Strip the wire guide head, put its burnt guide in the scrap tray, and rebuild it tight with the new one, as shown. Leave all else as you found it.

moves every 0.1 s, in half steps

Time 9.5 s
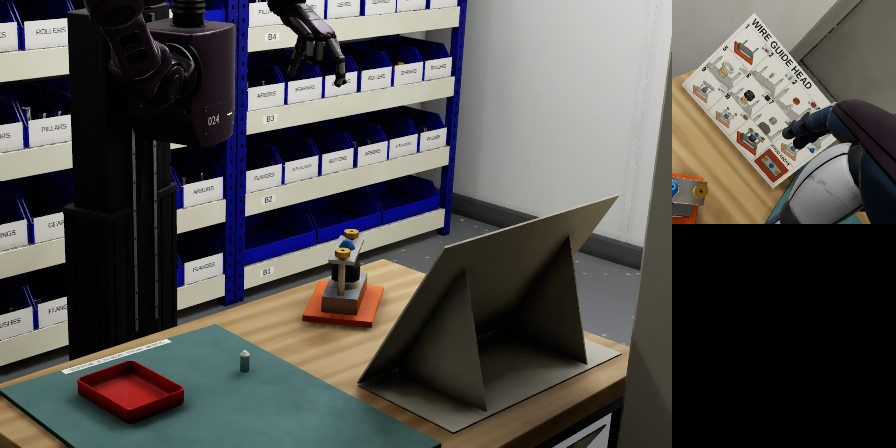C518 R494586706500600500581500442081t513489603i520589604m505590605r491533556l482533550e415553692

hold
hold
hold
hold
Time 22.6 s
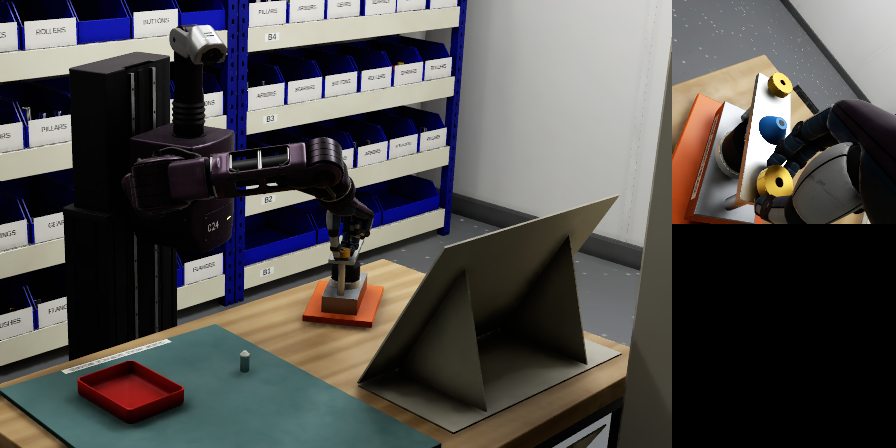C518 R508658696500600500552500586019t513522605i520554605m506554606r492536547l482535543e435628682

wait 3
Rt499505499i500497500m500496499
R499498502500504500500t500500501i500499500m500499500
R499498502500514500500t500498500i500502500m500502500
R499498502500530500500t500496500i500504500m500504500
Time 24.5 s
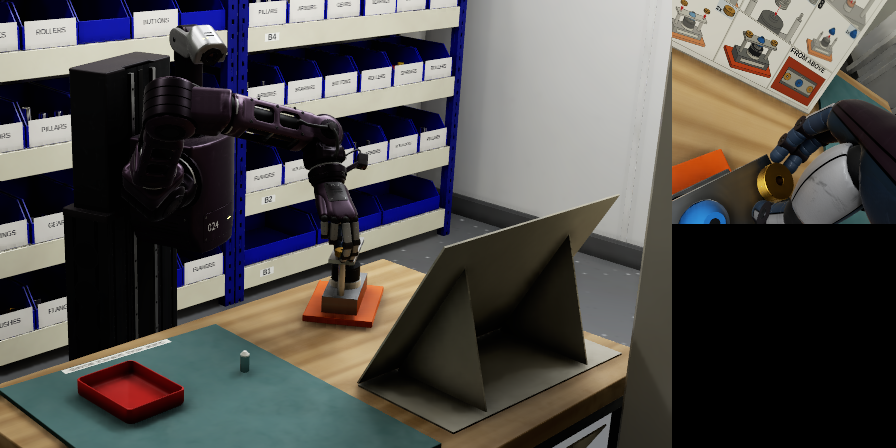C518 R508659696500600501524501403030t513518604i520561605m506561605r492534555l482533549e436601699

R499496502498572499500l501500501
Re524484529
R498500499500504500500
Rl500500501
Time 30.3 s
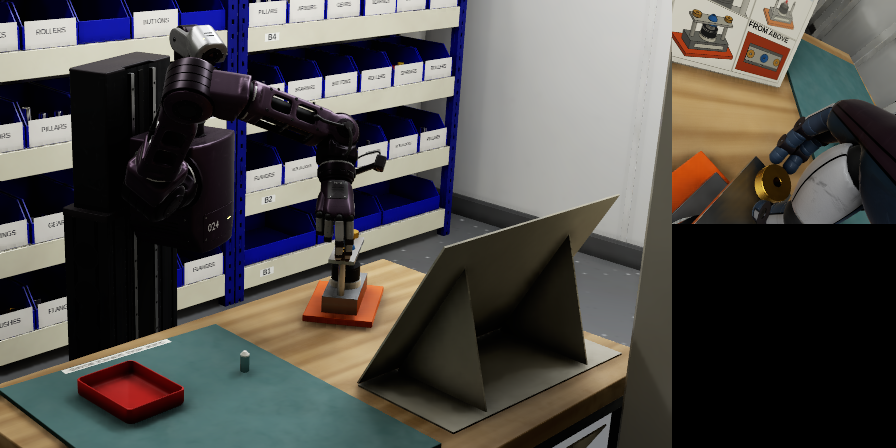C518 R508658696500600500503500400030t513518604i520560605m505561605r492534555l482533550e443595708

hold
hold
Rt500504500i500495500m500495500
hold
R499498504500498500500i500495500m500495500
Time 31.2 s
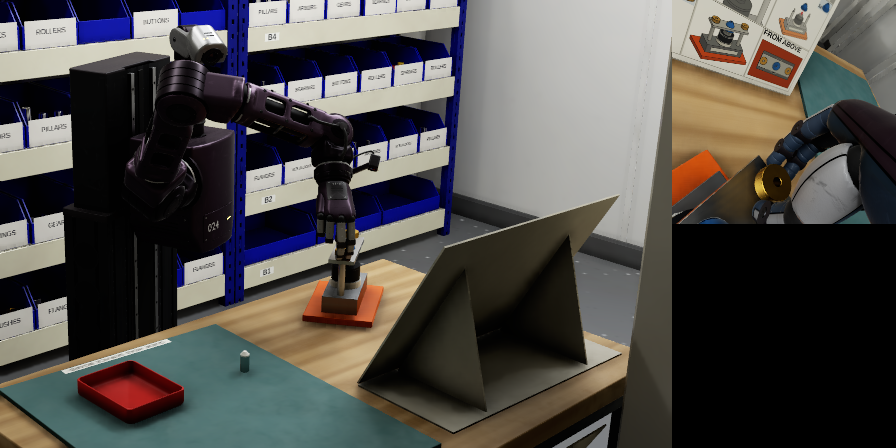C518 R508658696500600500518500402023t513518604i520555605m505553606r492534555l482533550e440595706

R501500504500406500500t500510498i499494498m500497498r500500498l500500499e427550429
R500498506500388500500t501515497i499491498m500494497l500500498e418588405
R501498504500386500500t501515496i499490497m500493497r500500497e426610406
R501498504500386500500t501513497m500492497l501500498e441610425
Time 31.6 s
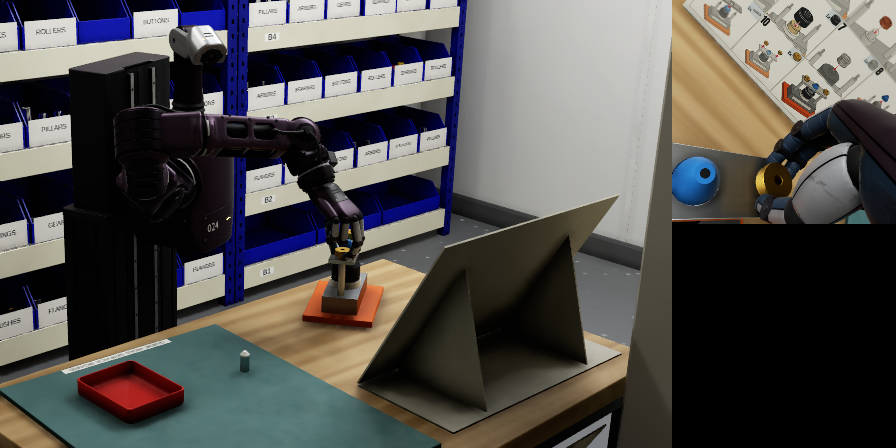C518 R508658696499600500583500444018t513523604i521554605m505553605r492534553l482533548e426610689

R499498504500388500500i498490497r500500498l501500498
R499498504500388500500r500500498
R499498504500388500500r500500498l500500498
R499498504502386501500
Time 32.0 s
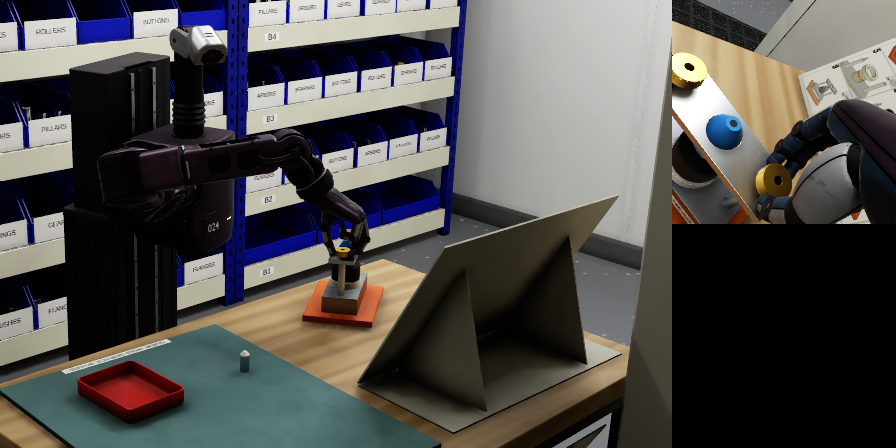C518 R509658696499600499598501520018t513523604i520554605m505553605r492534551l483533546e421625681

R496500505502386501500r500500498l500500498e537516496
R496500505502384501500
R496498505500394500500e570502506
R496498505502430501500r500501498l500501499
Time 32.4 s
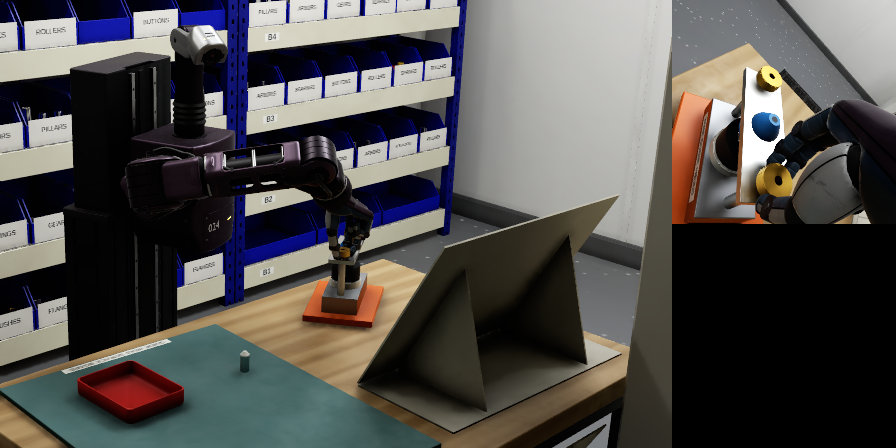C518 R509658696500600500556500583019t513523604i520554605m505553605r492534549l482533544e432628682

R497498503500472500500
R497498503500494500500
hold
hold
R499498504500500500500t502513496r499501499l500501499
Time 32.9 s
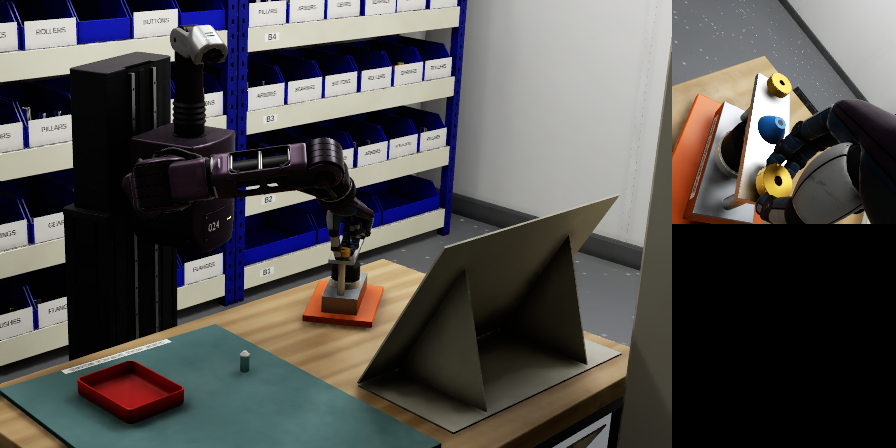C518 R509658696501600501551499586019t513522604i520554605m505553605r492535548l482534543e435628682

hold
hold
hold
R499498504500500500500
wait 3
Rm499494497r500501500
R497498503497502501500t501507499i499496499m500497499
R495498503497506501500t500499500i500501500m500501500r500499500
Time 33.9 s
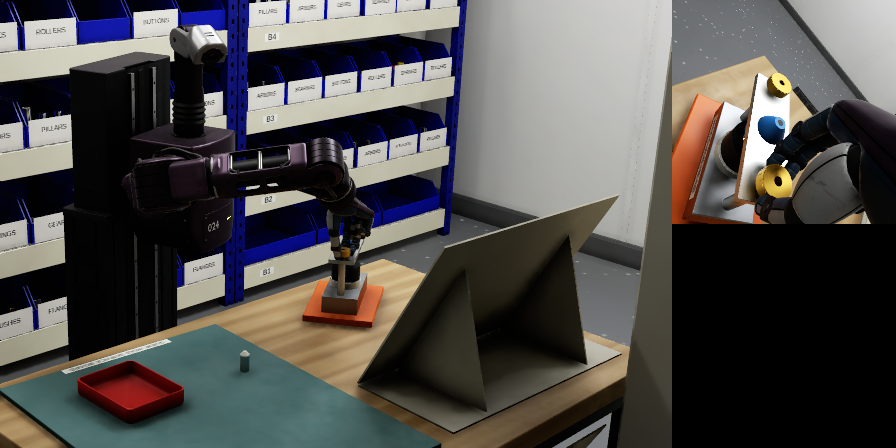C518 R509658696500600500552500586019t513522604i520554606m505553605r491536547l482535543e435628682

R495498503499516502500t500498500i500503500m501502500r500499500
R496498501500530500500t500496500i500504500m500504500
R497500501500564500500t500496500i500504500m500503500
R499500502498594499500t500498500m500502500e435490497
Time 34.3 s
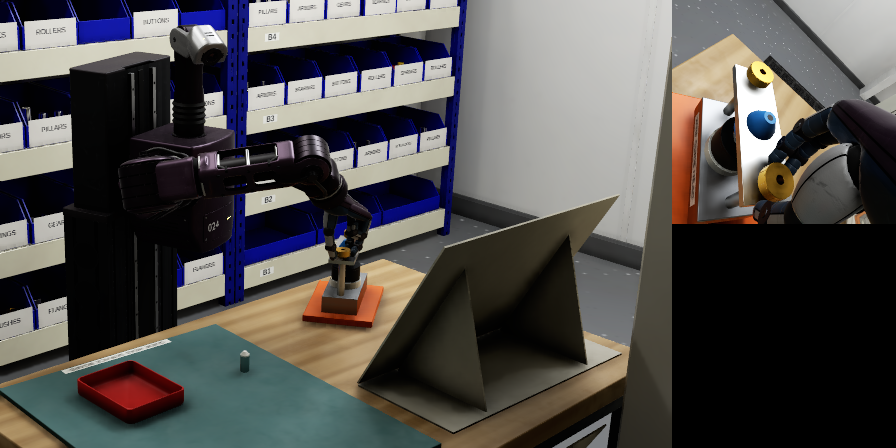C518 R508659696499600500577500564028t512518604i520559606m505558605r491535547l482535543e429628681

R499498504500610500500i500501500
R499496504500614500500t501501500i500501500m500502500
R501498503500614500500i500501500m500503500r500500501l500499501
R501498503499614497500
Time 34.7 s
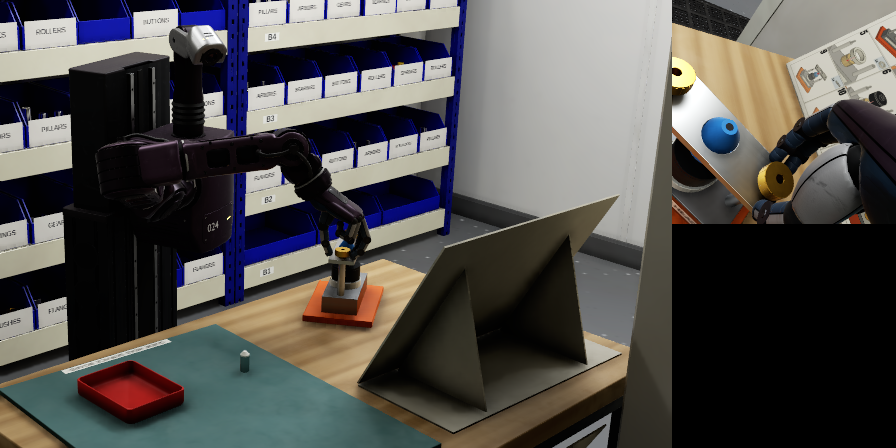C518 R508658696499600500599501489029t513518604i520560606m505560605r491535548l482535543e421623682

R501498503499614497500r500499503l501498502
R501498503500616500500l501499504
R501498503500614500500r500499505l500499503e563428546
R501500503499616502500t499500501r500500504e573410571
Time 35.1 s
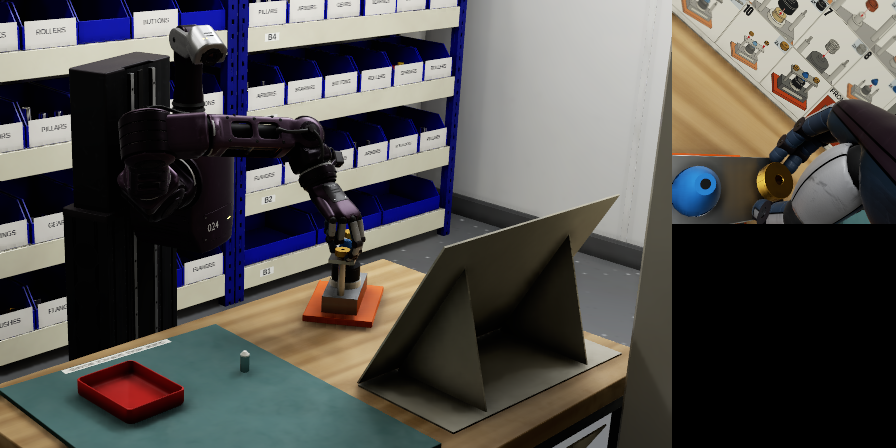C518 R508658696500600501560501420030t513518604i520560606m505561605r492534552l482533547e428611689

R499498502497616501500r500500503l500500501e581404592
R499498502497608501500r500500502l501500501e581416605
R499496502498570499500r500500502l501500501e553448575
R499496502498528499500l500500501
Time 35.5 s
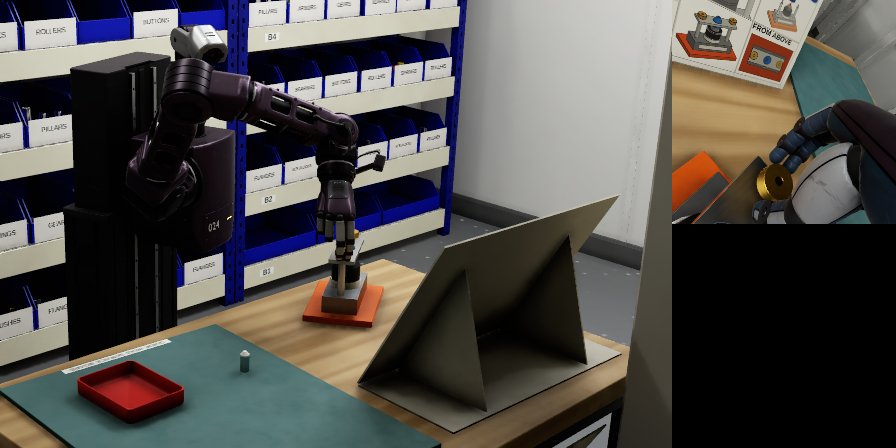C518 R508658696500600500503500400030t512518605i520561606m505561605r492534555l482533548e442595707

R498498499500506500500l500500501
Rl500500501
R501500504l500500501
Rt500507500i500494500m500494500l500500501
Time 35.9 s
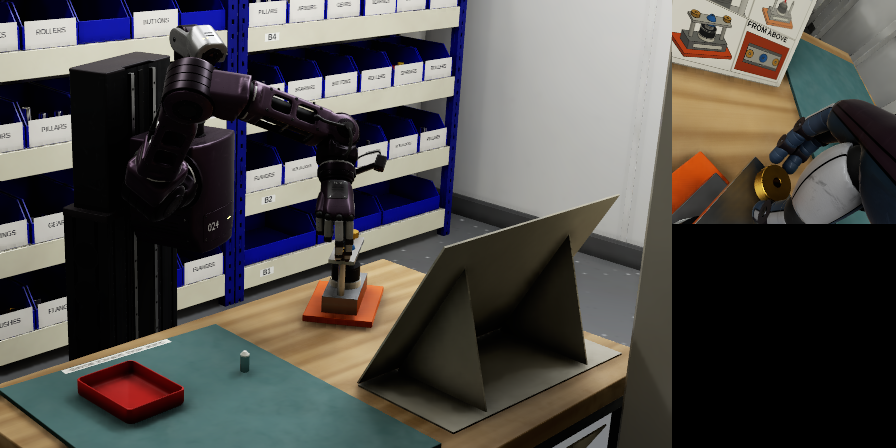C518 R508658696500600500502500400029t512519605i520560606m505561605r492534555l482533549e443595708

hold
R499500502500498500500t500507500i500494500m500494500
R499500502500496500500t500501499i500493500m500494500
R499500502500494500500i500498500m500496500
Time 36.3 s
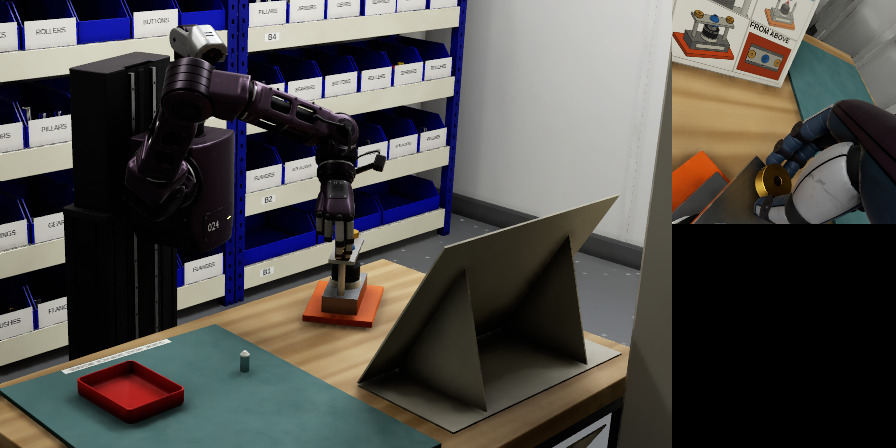C518 R508658696500600500504500400021t512521605i521554606m506554606r492534555l482533550e443595708

R499500502500486500500t501511497i499496498m500497498
R501500503499472502500t501518495i498494497m500496497r500500498l501500498
R501500503500438500500t502523494i498491497m499494497
R501500503500406500500t501521494m499493497r500500497e425550427
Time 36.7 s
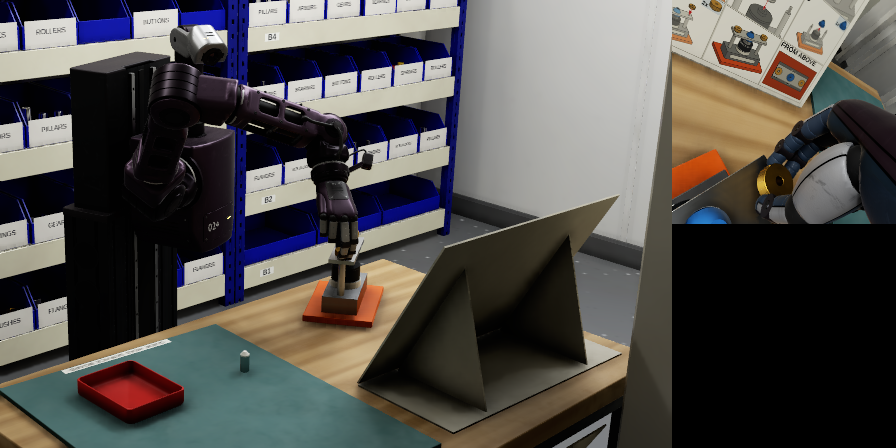C518 R508658696500600500535500407018t513524605i520555606m505554605r492534554l482533548e438596703

R499500502500390500500l501500498e418586405
R499500502500386500500t501519494i499489497m500492497r500500498e427610408
R499498502500388500500r500500498l500500498e440608427
R499498502500386500500
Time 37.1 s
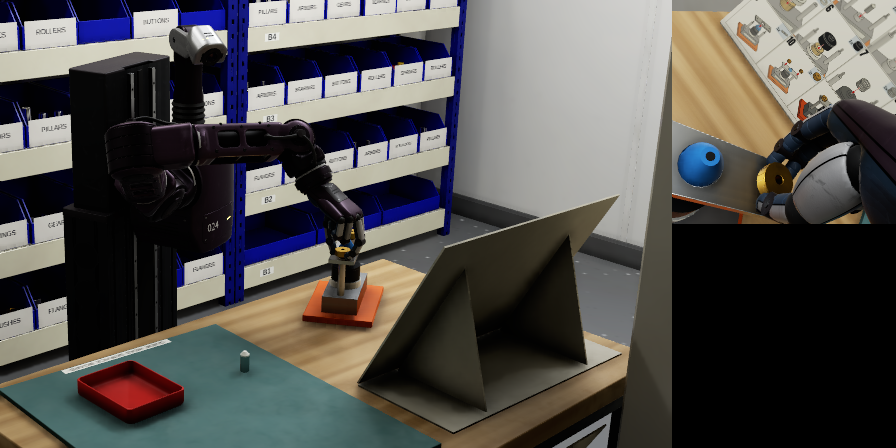C518 R508658696499600500592500461018t513524605i521555606m505554605r492534551l482533546e423616686

R501500503502386501500t501518494r500500498l500500498
R501500503502386501500
R499500502503386499500r500500498l500501498
R499500502501386498500e535518495
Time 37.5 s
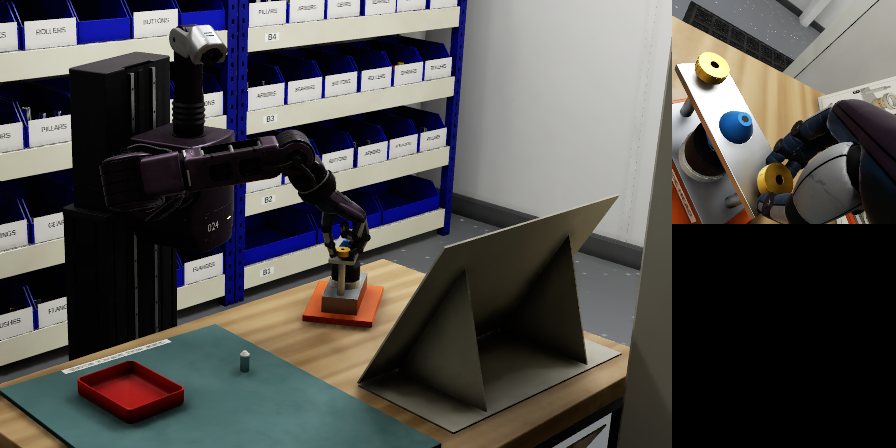C518 R508658696500600500592500540018t512524605i521555606m505555605r492533549l482533544e422627681

R499500504500386500500
R501498504500392500500r500501499l500501499
R501498504501432498500e551502506
R499498504501472498500
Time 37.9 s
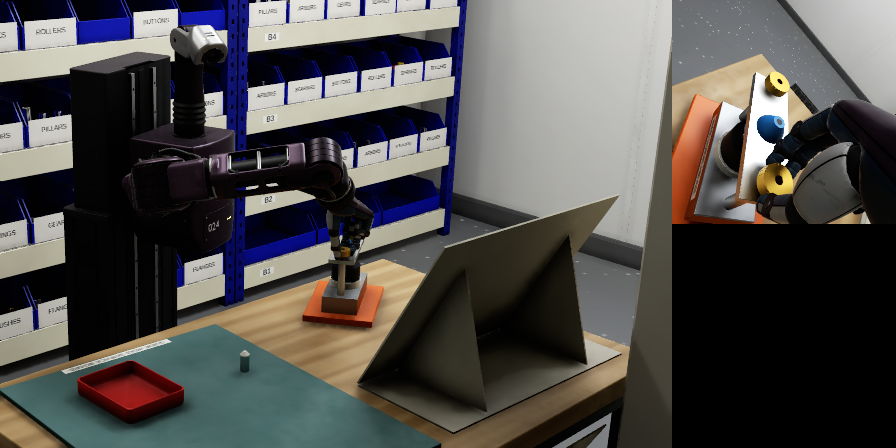C518 R508658696500600501552499585018t512524605i521554606m505554605r492534548l482535543e434628682

hold
Rr500501499
Rt502514496i498493498m500494498
Rt501505499i499497499m500498499r499500500
R499498504498504499500t500499500i500501500m500501500r500499501
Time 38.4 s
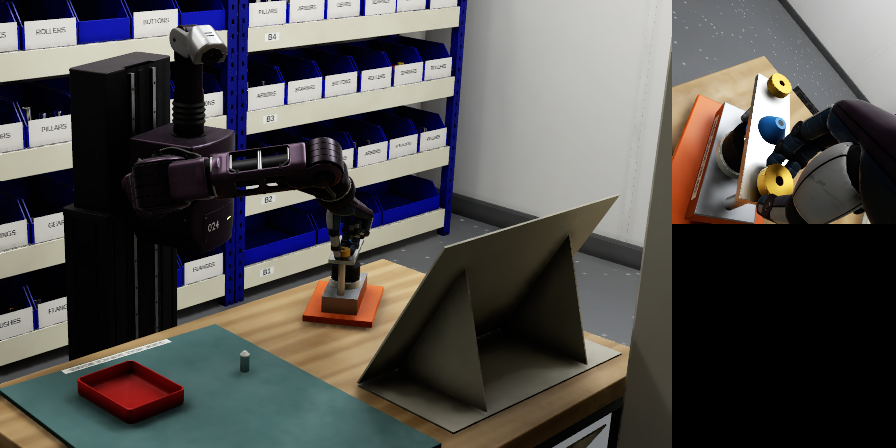C518 R508658696500600501552499586020t512523605i520555606m505555605r492535547l482535543e435628682

R499500504498514499500t500497500i501503500m500503500
R499500502500530500500t500496500i500505500m500505500
R499498502499564502500t501495500i500506500m500507500r500500503l500499501e451492496
R497498501497594501500t501497500i499504500m500504500l500499504
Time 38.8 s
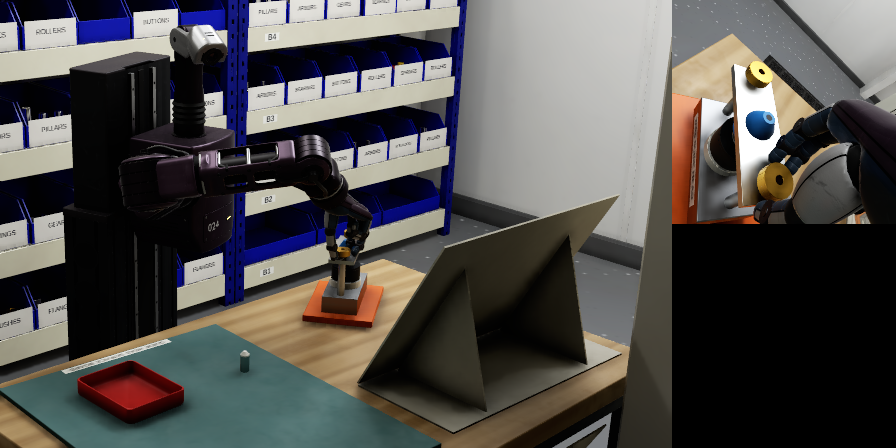C518 R508658696499600500577501564030t512518605i521560606m505561605r492534549l482534543e430627681

R497498503498610499500m500501500r500501504
R499498504501614498500t501500500r500500504l501499505e453474509
R501498504501612498500i500499500r500499504e478476509
R501498503501612498500m501500500l500499503e504482508
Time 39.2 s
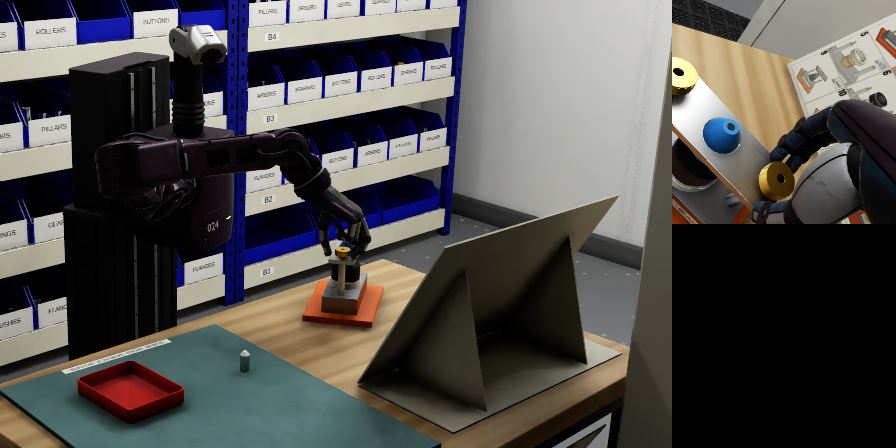C518 R508658696499600500599501489031t513517605i520561606m505561605r492534554l482533549e420622682

R502498501501614498500
R502498501498616499500l500500501e546440532
R501498503497614501500e560414554
R501500504499616502500e571398578
